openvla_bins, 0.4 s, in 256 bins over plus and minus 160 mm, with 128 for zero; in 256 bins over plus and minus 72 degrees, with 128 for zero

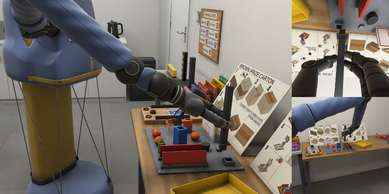R 256 83 996, 84 46 28, -15 -31 94, 14, tips 0 -18 175, 15 19 177, -15 18 177. Base. Camera 534, 2 -95 -31

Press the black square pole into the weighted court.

66 90 151 128 127 127 0 128 128 128 128 128 128 128 128 128 128 128 128
